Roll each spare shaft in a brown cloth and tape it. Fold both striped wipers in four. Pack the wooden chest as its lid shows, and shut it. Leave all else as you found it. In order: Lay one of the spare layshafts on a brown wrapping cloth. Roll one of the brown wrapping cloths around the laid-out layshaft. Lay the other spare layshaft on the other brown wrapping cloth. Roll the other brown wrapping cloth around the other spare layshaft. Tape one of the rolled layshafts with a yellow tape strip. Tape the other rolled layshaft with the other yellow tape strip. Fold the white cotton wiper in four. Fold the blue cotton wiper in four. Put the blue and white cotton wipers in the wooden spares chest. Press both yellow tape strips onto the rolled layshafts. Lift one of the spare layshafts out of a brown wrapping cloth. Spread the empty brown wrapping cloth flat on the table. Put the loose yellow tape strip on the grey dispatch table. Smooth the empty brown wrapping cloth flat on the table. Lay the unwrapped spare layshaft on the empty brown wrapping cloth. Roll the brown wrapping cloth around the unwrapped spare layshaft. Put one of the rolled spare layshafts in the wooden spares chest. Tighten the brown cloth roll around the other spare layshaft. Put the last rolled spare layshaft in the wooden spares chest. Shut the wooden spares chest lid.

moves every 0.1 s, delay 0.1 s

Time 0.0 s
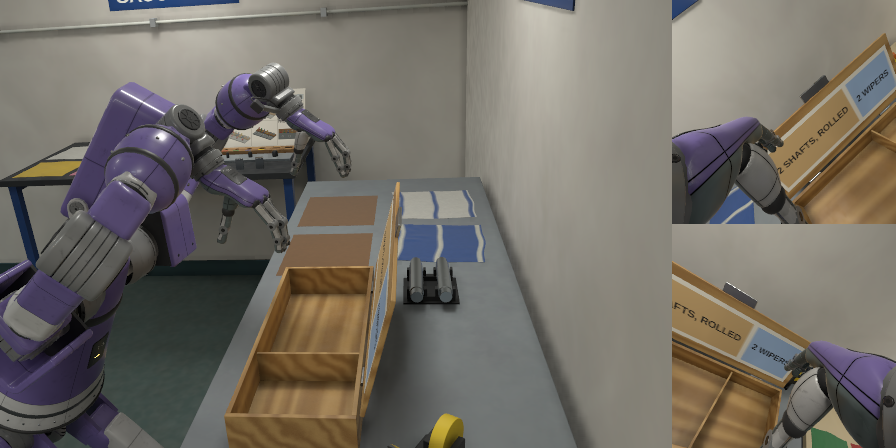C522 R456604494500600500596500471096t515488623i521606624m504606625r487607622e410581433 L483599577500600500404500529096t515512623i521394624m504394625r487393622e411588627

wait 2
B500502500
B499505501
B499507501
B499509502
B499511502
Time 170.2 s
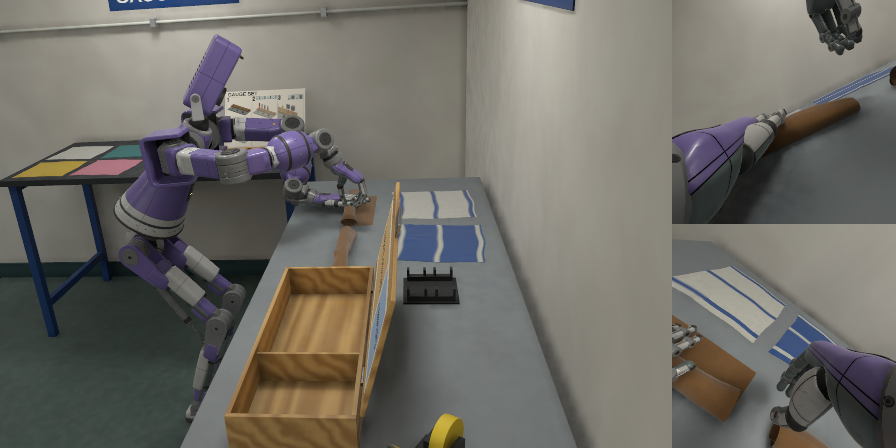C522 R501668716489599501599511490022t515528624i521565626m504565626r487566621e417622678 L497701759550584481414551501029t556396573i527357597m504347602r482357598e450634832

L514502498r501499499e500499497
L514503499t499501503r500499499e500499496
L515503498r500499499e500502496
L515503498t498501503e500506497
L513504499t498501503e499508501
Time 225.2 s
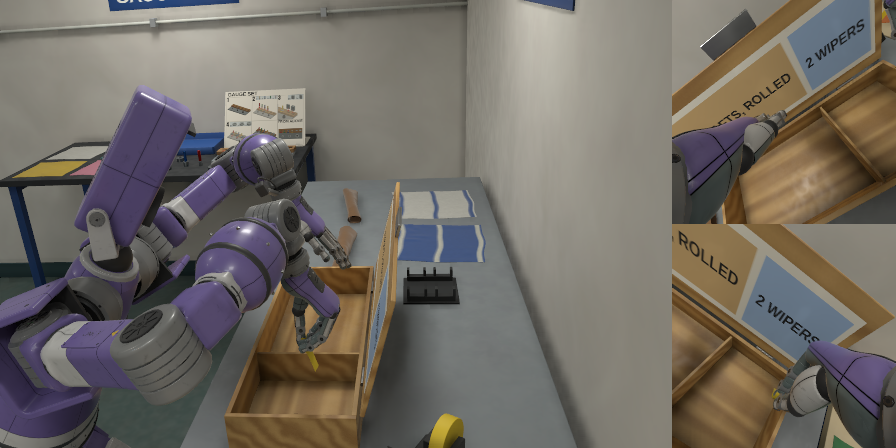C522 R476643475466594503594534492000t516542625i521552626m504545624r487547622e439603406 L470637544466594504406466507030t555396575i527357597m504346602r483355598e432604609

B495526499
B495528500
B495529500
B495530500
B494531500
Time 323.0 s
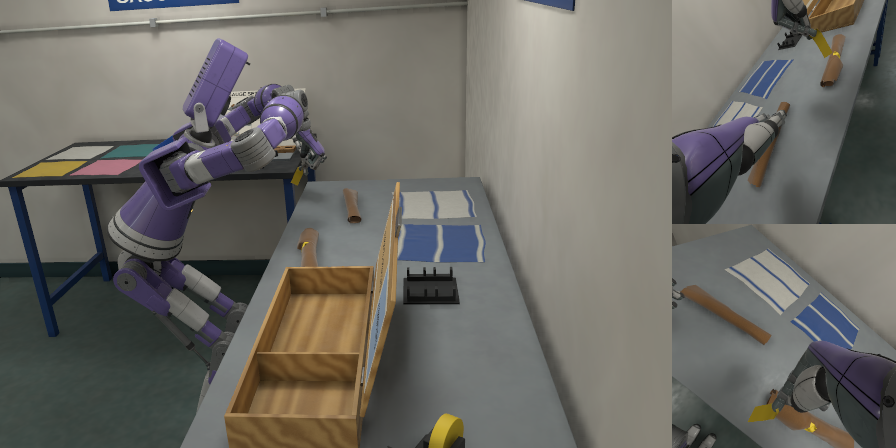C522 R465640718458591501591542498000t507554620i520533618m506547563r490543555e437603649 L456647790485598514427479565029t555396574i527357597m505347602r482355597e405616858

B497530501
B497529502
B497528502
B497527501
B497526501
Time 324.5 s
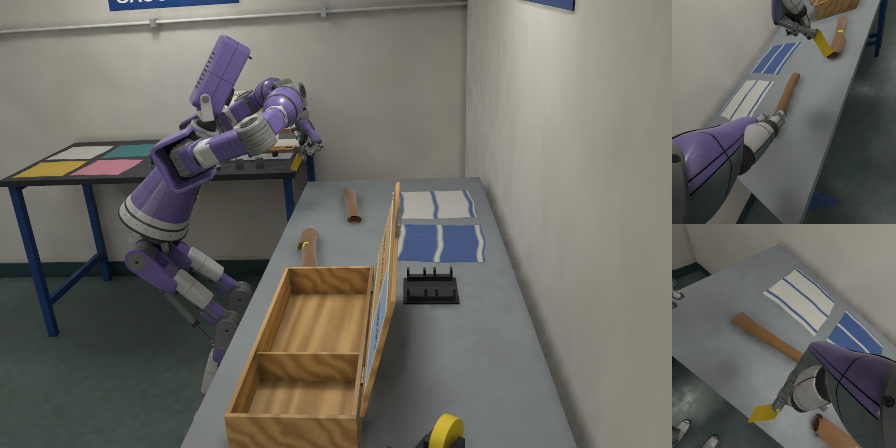C522 R462640758458591500591542499000t507554620i520533618m506547563r490543555e435603688 L452648830484598513426479564029t555396574i527357597m505347602r482355597e400616897

B499513500
B499512500
B499511501
B499510501
B499509501
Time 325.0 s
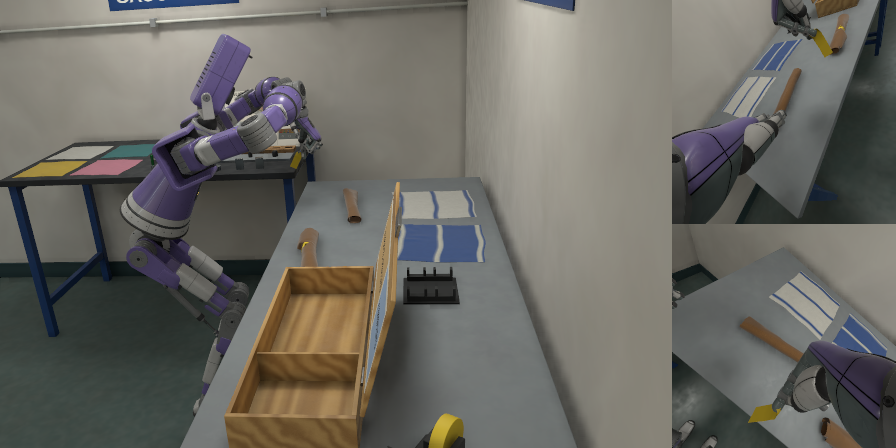C522 R462640765458591500591542499000t507554620i520533618m506547563r490543555e435603695 L452648837484598513426479564029t555396574i527357597m505347602r482355597e400616904

B499508500
B499506500
B500505500
hold
B500502500
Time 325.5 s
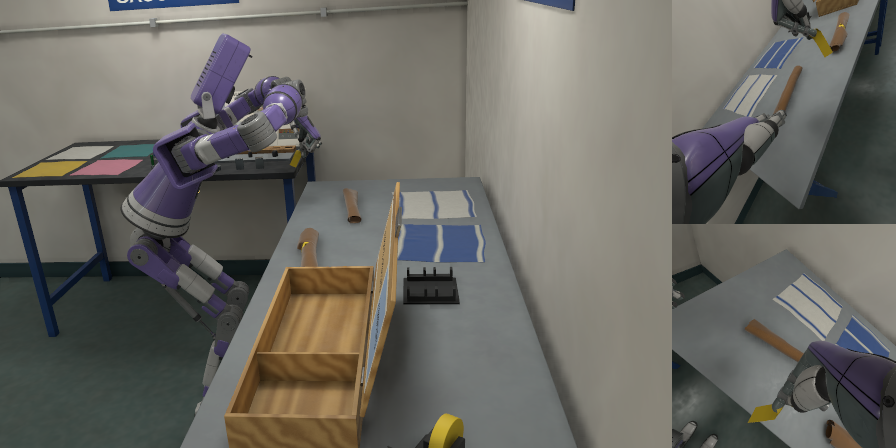C522 R461640769458591500591542499000t507554620i520533618m506547563r490543555e434603699 L451647841484598513426479564029t555396574i527357597m505347602r482355597e399616908

hold
hold
hold
hold
R504502503503507499500
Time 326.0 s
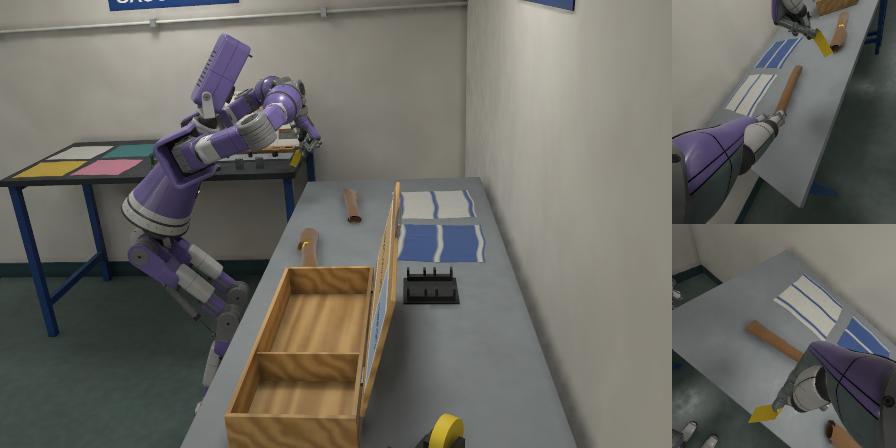C522 R461640769458591500591542499000t507554620i520533618m506547563r490543555e434603699 L451647841484598513426479564029t555396574i527357597m505347602r482355597e399616909

R508504506507514498500
R510505507509518498500
R511505507509518498500
R511505506509519498500
R511505506509519499500
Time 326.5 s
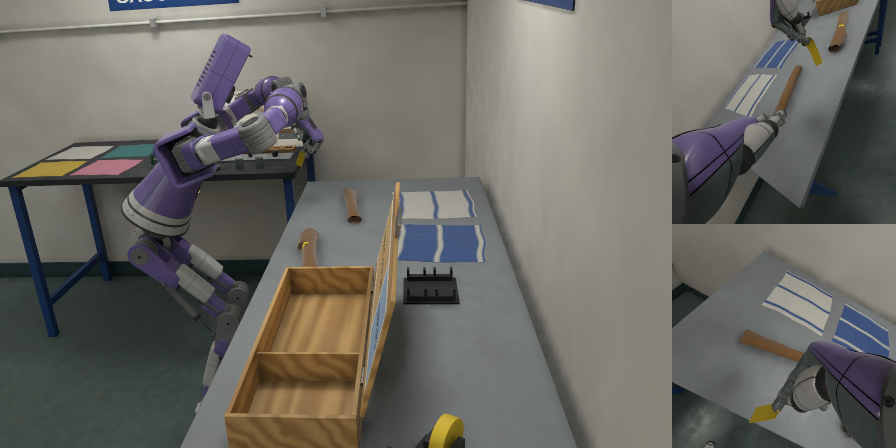C522 R465642773462590519590541484000t507554620i520533618m506547563r490543555e434605698 L451647841484598513426479564029t555396574i527357597m505347602r482355597e399616909

R511504506509518499500
R511503505509518499500
R511503505509518499500
R510503504509517499500
R510503504509517500500e498501497
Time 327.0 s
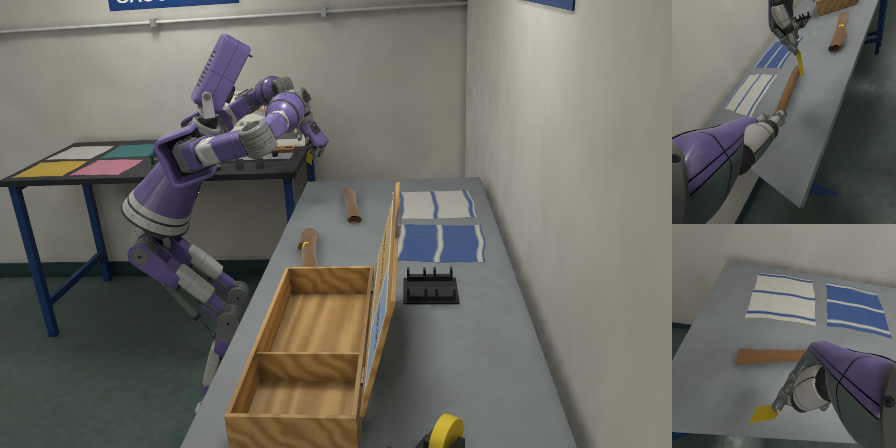C522 R471644777473585545581545462000t507554620i520533618m506547563r490543555e434608697 L451647841484598513426479564029t555396574i527357597m505347602r482355597e399616909

R511503504510518500500
R511503503510518500500
R511503502510517500500
R511502502510517501500
R510501503510517501500i503488492
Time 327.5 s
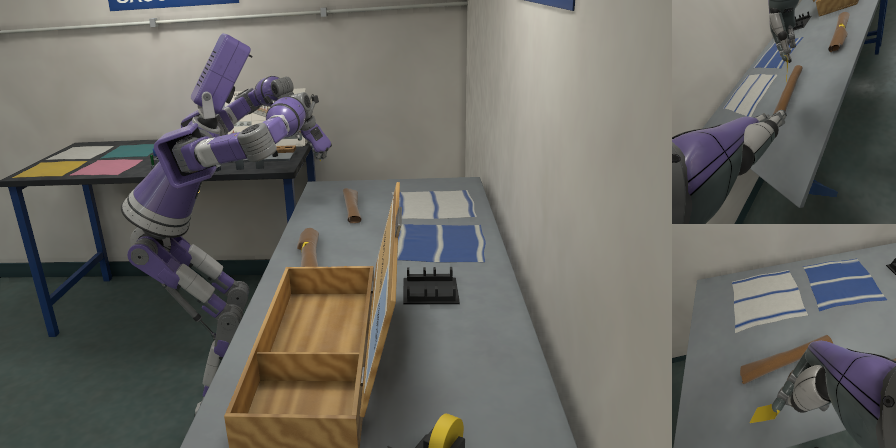C522 R477645779490576564566554447000t507554620i520533618m506547563r490543555e434610695 L451647841484598513426479564029t555396574i527357597m505347602r482355597e399616909

R510502502510517501500
R510502501510516501500
R510502500511516501500i503487491
R510502500511517502500
R509502500511516502500
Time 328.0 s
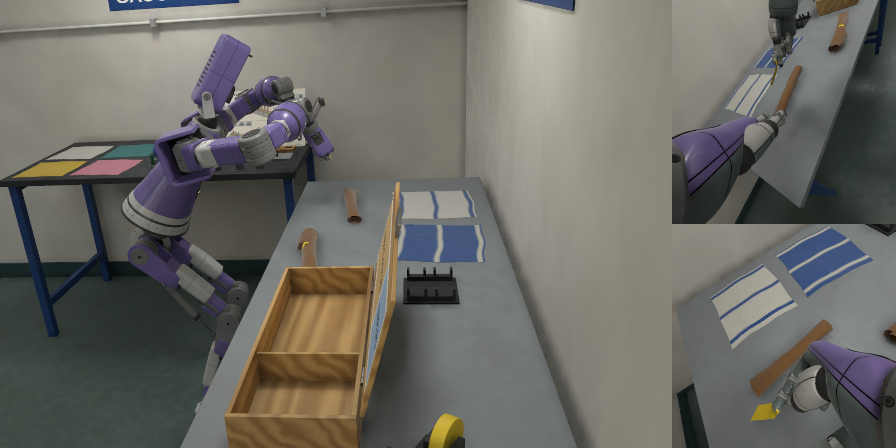C522 R483645781509563577547566441000t507554620i520534618m506547563r490543555e434613693 L451647841484598513426479564029t555396574i527357597m505347602r482355597e399616909

R509502500511516502500
R509502499511516502500
R509502499511516503500
R509502498511515503500e498503498
R508502498511515503500
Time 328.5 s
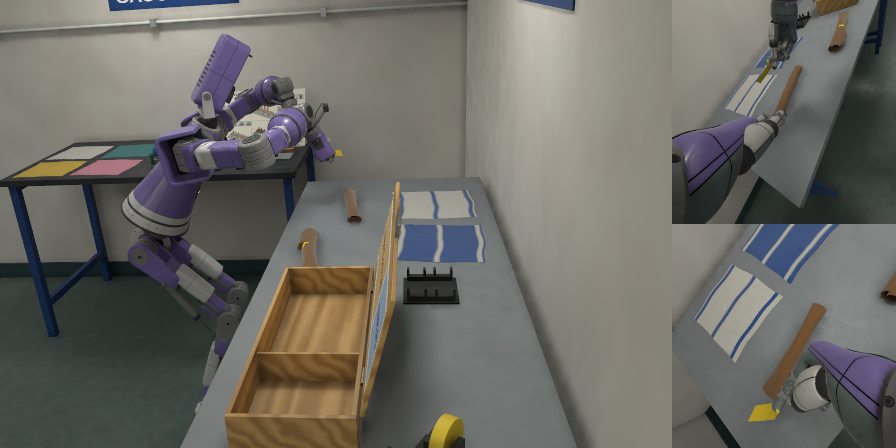C522 R489646781532546583525580446000t507553620i520534618m506547563r490543555e433617692 L451647841484598513426479564029t555396574i527357597m505347602r482355597e399616909

R508502497512515503500
R507502498512515503500
R507502498512515504500
R507503498511515504500
R507503497512515504500
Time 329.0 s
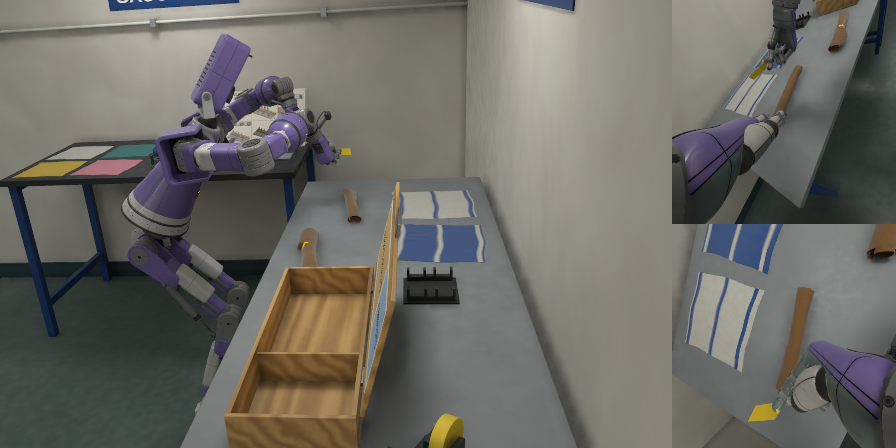C522 R494646780549534580508590458000t507553620i520534618m506547563r490543555e432620690 L451647841484598513426479564029t555396574i527357597m505347602r482355597e399616909

R506503497512514504500
R506503496512513504500
R505503497512514505500
R505503496513514505500
R505503497513514505500
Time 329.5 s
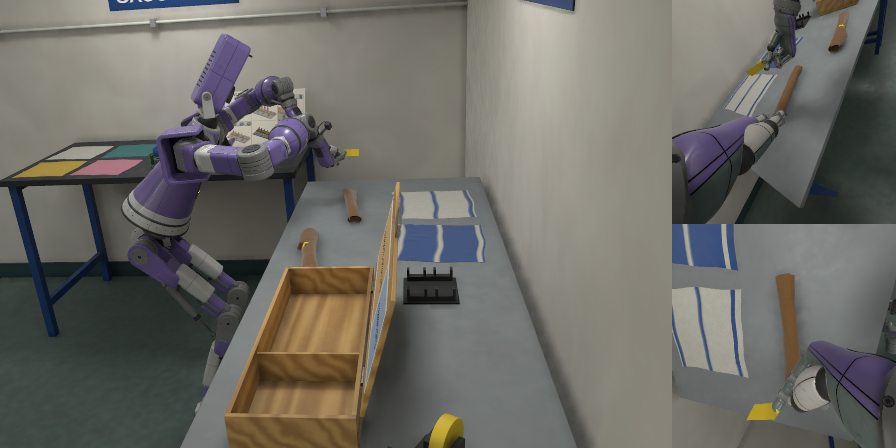C522 R498647778566523571491597478000t507553620i520534618m506547563r490543555e432624689 L451647841484598513426479564029t555396574i527357597m505347602r482355597e399616909

R505504496513513505500
R504504497513512505500e497503497
R503504496513512505500e497505497
R503504496512513505500e498506498
R503505496513513506500
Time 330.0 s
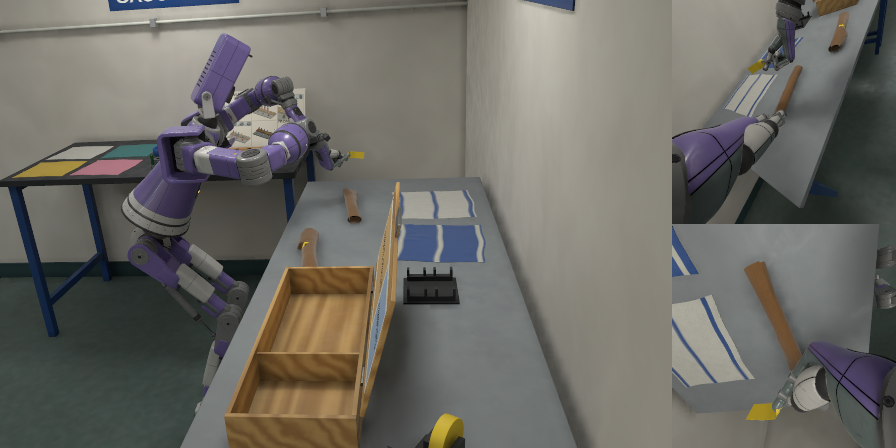C522 R501649776580515558479598504000t507553620i520533618m506547563r490543555e430627688 L451647841484598513426479564029t555396574i527357597m505347602r482355597e399616909

R503504497513512506500
R502505497513511506500
R502504498513511506500
R502505498513511506500
R501505497514511506500
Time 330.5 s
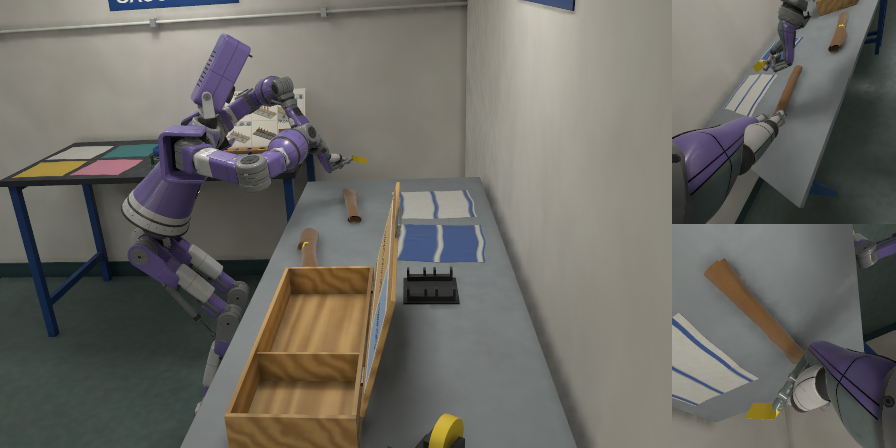C522 R502651774589514543471591531000t507553620i520533618m506547563r490543555e429631687 L451647841484598513426479564029t555396574i527357597m505347602r482355597e399616909

R500505497514511507500
R500505497514511507500
R501505498513510507500
R501506498513509507500
R500505499514510507500e497505498
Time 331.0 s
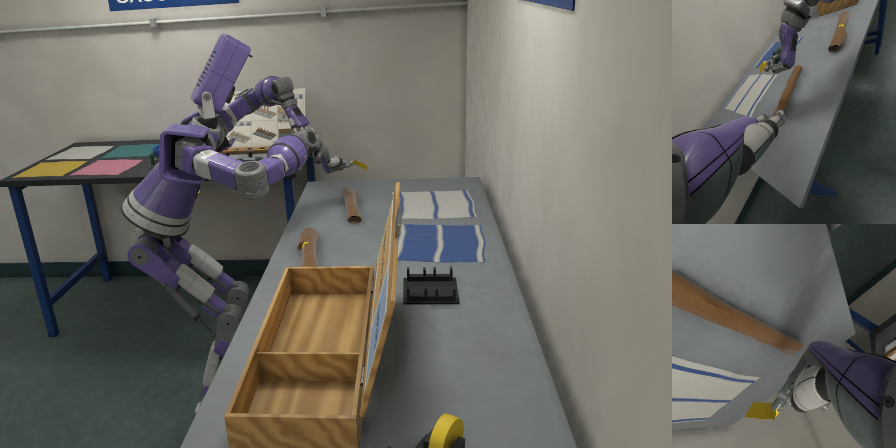C522 R503654772594517529469576557000t507553620i520533618m506547563r490543555e428636686 L451647841484598513426479564029t555396574i527357597m505347602r482355597e399616909

R499505499514510507500
R499505499514509507500
R499506499514509507500
R498506499514509508500
R498505500514508508500
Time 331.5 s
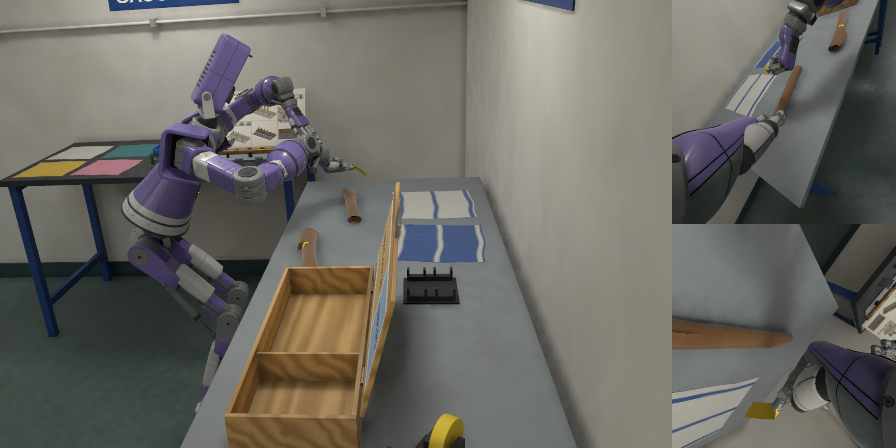C522 R503657771595525518471555578000t507553620i520533618m506547563r490543555e426640684 L451647841484598513426479564029t555396574i527357597m505347602r482355597e399616909

R498505500514508508500
R498505500513508508500
R497505501514508508500
R498505501514507508500
R497505501514507508500e495506498
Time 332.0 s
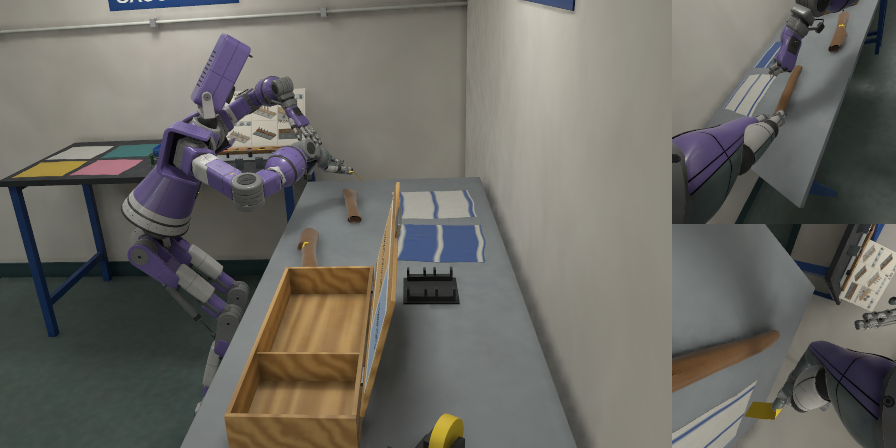C522 R502660771592538511478527594000t507553620i520533618m506547563r490543555e424646684 L451647841484598513426479564029t555396574i527357597m505347602r482355597e399616909

R497505501514507509500
R496505501514507509500
R497505502513506508500
R498502501509504505500
hold
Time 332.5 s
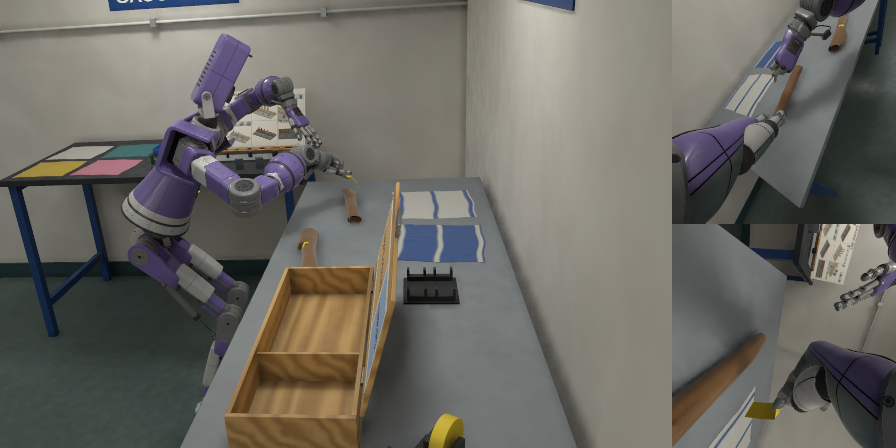C522 R500663771587549510486504599000t507553620i520533618m506547563r490543555e422649683 L451648841484598513426479564029t555396574i527357597m505347602r482355597e399616909

hold
hold
hold
R500501500 L504500499500501500500
R500502500 L508500497499503499500
R501503500 L514501495498505499500
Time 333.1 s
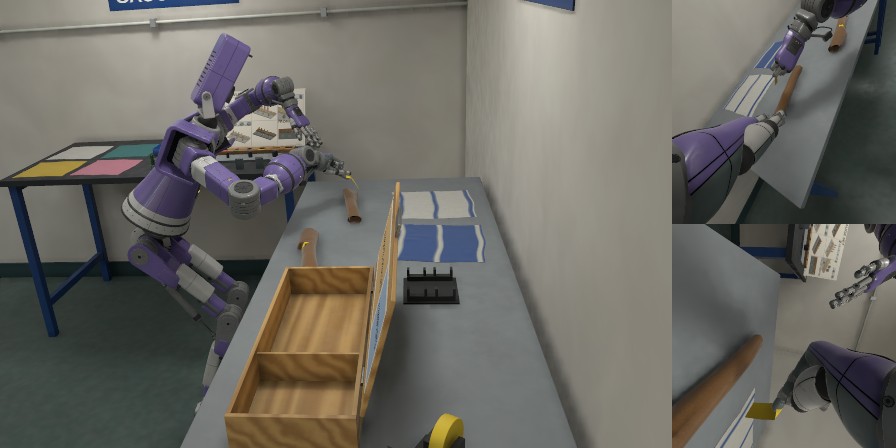C522 R500663772586550511487500599000t507553620i520533618m506547563r490543555e421650683 L453647841485598513427480565029t555396574i527357597m505347602r482355597e400616908

R501503500 L518501494498506499500
R501504500 L522502492498507499500
R501505500 L525503491498508498500
R501505500 L526504490497509498500
R501505500 L526505490497510498500
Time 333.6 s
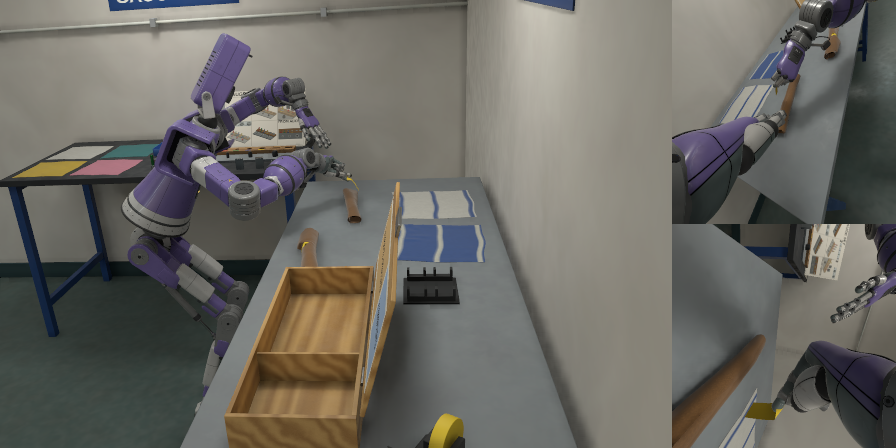C522 R500665772586550511487500599000t507553620i520533618m506547563r490543555e421651684 L464649837489599511436484575029t555396574i527357597m505347602r482355597e408616905

R500505500 L525506489497510497500
R500505500 L524507489497510497500
R500505500 L524507488497510497500e518500487
R501505500 L524508488497510498500e517499487
R501505500e500500500 L524508487497510498500e517503487
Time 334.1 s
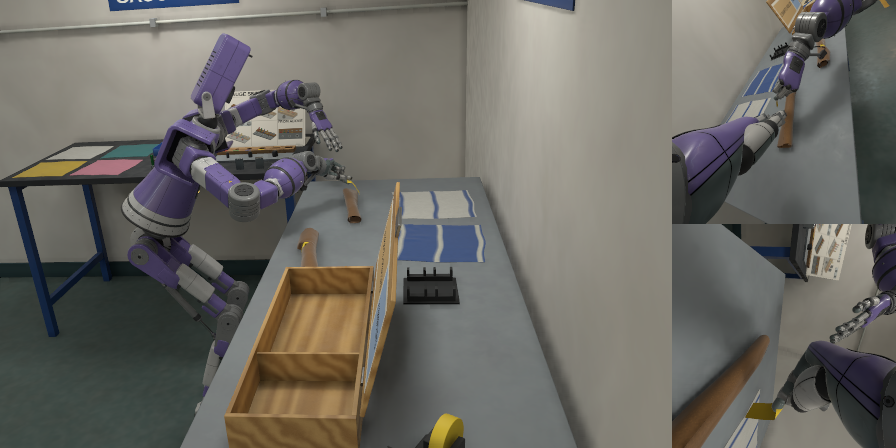C522 R500668772586550511487500599000t507553620i520533618m506547563r490543555e421652684 L476652832494600508449490585029t555396574i527357597m505347602r482355597e415617900

R500505500 L523509487497510498500e518506486
R500505500 L522510487497510498500
R500507500 L521512487497510498500
R500504500 L521512486497509498500
R500505500 L520515485498509499500
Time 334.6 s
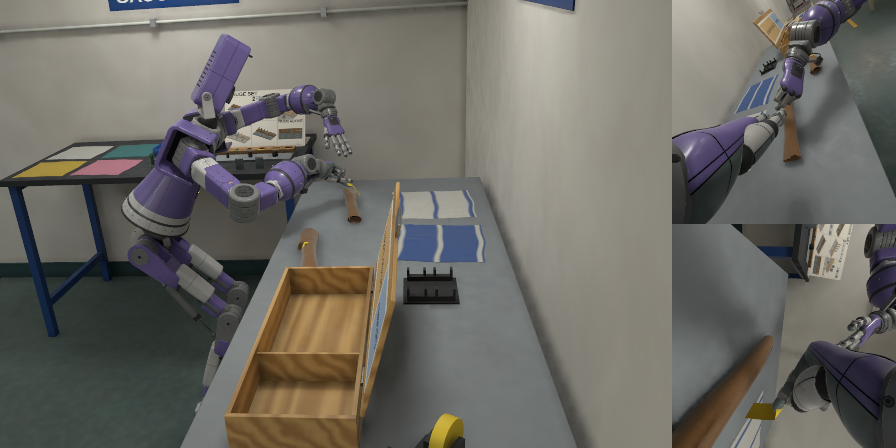C522 R500671772586550511487500599000t507553620i520533618m506547563r490543555e421653684 L490658825499600503466497594029t555396574i527357597m505347602r482355597e427620891

R500505500 L518516485498508500500
R500505500 L517516485498508499500
R500505500 L516518485498508499500
R500505500 L515519485498508499500
R499505500 L514520486498507499500
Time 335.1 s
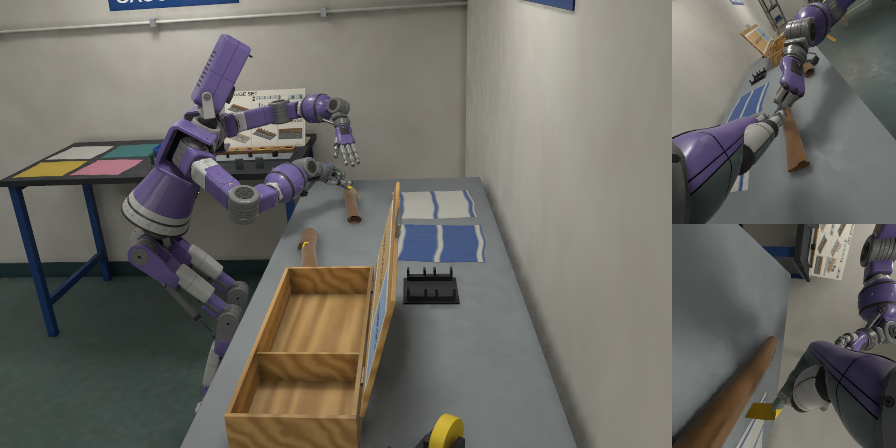C522 R501673772586550511487500599000t507553620i520533618m506547563r490543555e420654684 L498666818499600500479500598029t555396574i527357597m505347602r482355597e435624883

R498505500 L514520485498508499500e513509479
R497505500 L513520485498508500500e511509478
R497504500 L512520485498507500500e511511477
R497503500 L509519486498506499500e508511481
R497502500 L508518488499506499500
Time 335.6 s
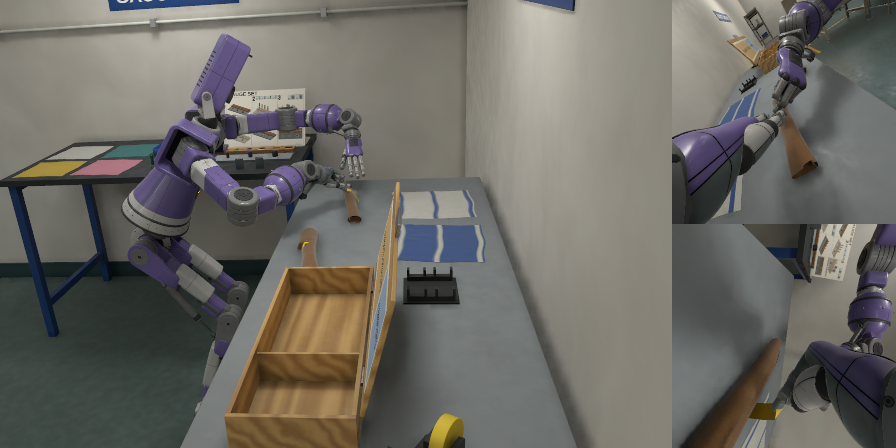C522 R499676772586550511487500599000t507553620i520533618m506547563r490543555e419655684 L505677810500600496494504600029t555396574i527357597m505347602r482355597e443631870

R497501500 L506513491499504499500
L504509494499503500500
L502505497
hold
L500500500
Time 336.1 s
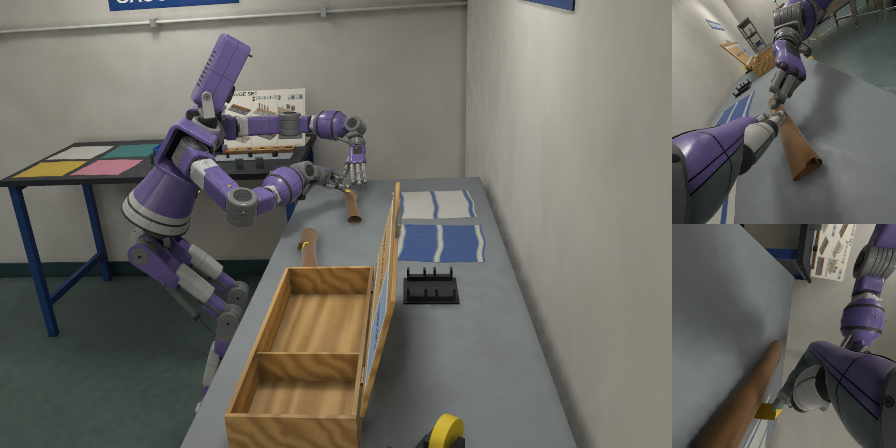C522 R498676772586550511487500599000t507553620i520533618m506547563r490543555e418656683 L507681807500600494499506600029t555396574i527357597m505347602r482355597e445634865

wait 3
R499500500
R498500500
R497501500
R496502500
R495503500
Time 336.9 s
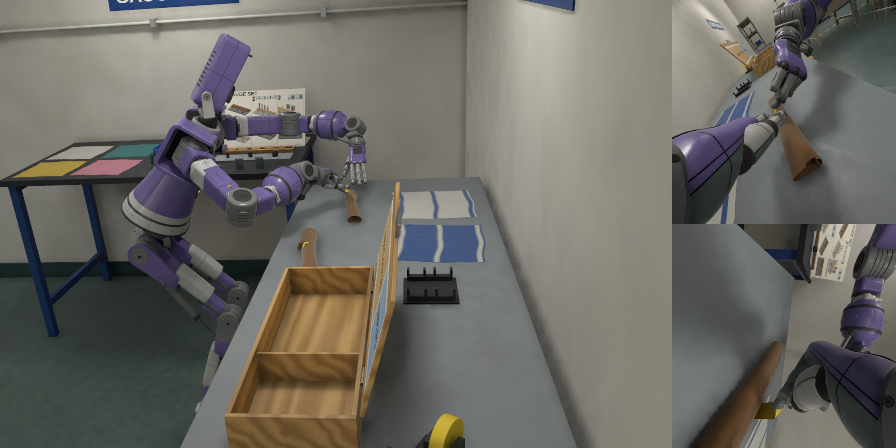C522 R498676772586550511487500599000t507553620i520533618m506547563r490543555e418656683 L507681807500600495499505600029t555396574i527357597m505347602r482355597e445634866

R495503500
R496504500 L500500498
R496505500 L500501496
R496505500 L499501494
R496504499 L499502492
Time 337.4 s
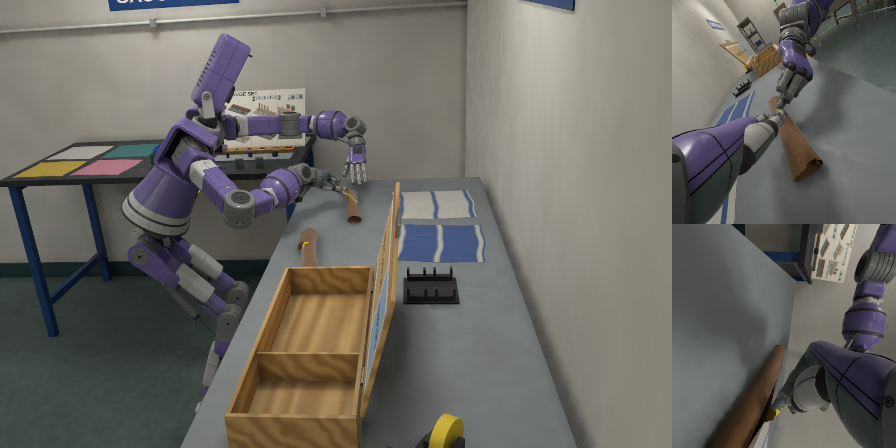C522 R495678772586550511487500599000t507553620i520533618m506547563r490543555e416657683 L507681807500600495499505600029t555396574i527357597m505347602r482355597e445634865

R496505499 L499502489
R497506500 L499503488
R498506500 L499503488
R499504500 L499504489
R499503500 L498504488
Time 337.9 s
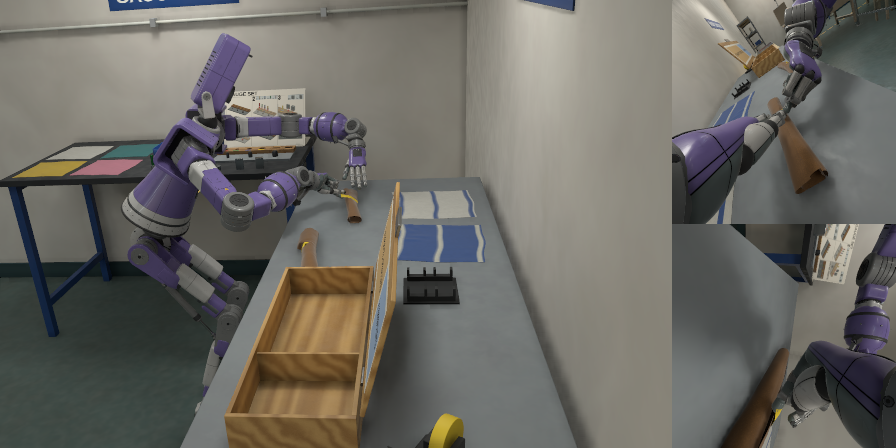C522 R494681771586550511487500599000t507553620i520533618m506547563r490543555e415659682 L507683801500600495499505600029t555396574i527357597m505347602r482355597e446635862

R499503500 L498505488
L498505488
L499505489
L499505490
L498505492
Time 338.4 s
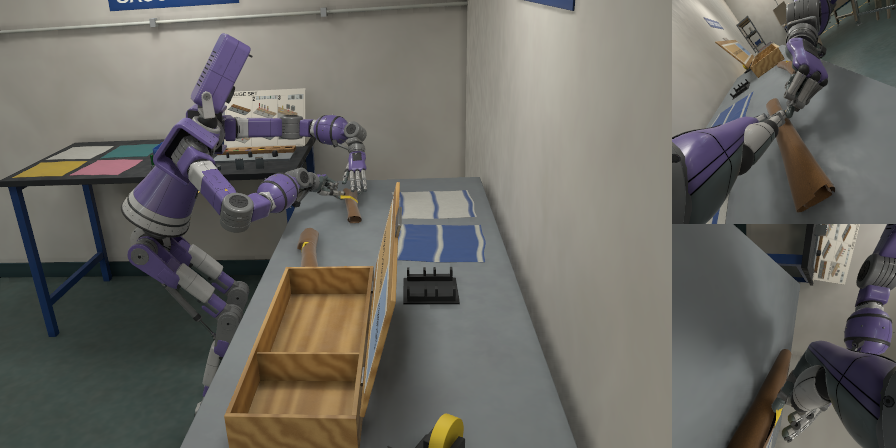C522 R493682771586550511487500599000t507553620i520533618m506547563r490543555e414659682 L506685795500600495498505600029t555396574i527357597m505347602r482355597e447636859

L499504494
L499502496
hold
hold
L500500500
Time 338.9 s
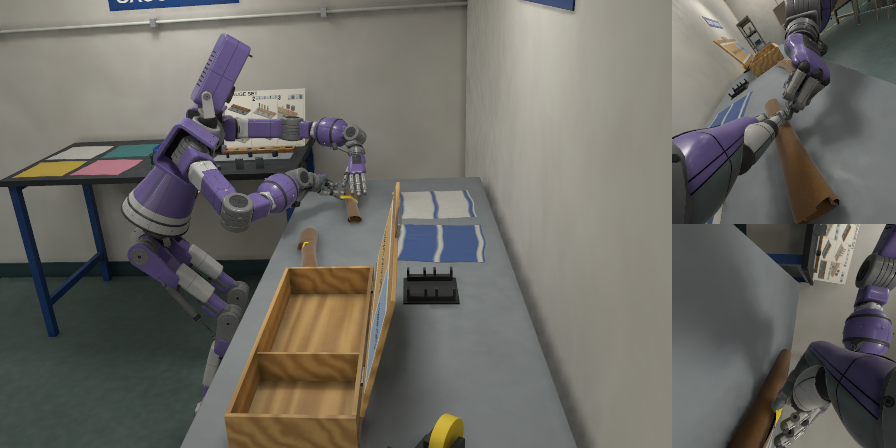C522 R493682771586550511487500599000t507553620i520533618m506547563r490543555e414659682 L506686793500600495499505600029t555396574i527357597m505347602r482355597e447637858

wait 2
R499501500
R498502500
R497502500 L499501500
R497502500 L498503499e500497502
Re500498498 L498504499
L499504500
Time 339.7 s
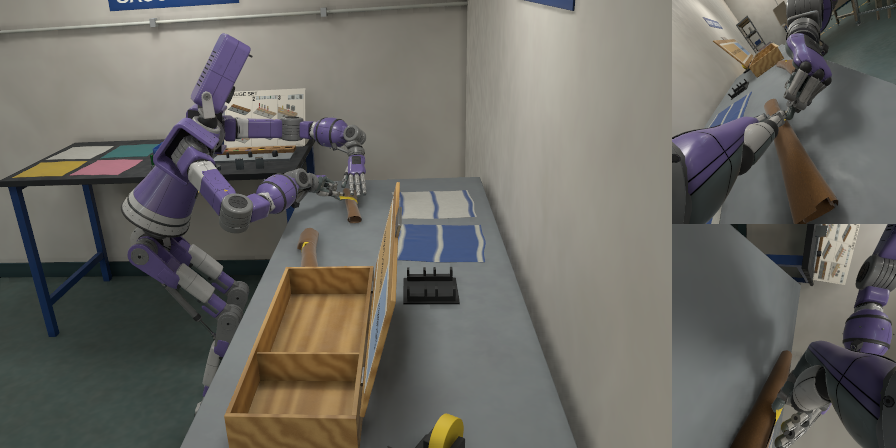C522 R492683771586550511487500599000t507553620i520533618m506547563r490543555e414660682 L505687792500600495499505600029t555396574i527357597m505347602r482355597e447636858

L499504500
L499504500
L499504500
L499504500
hold
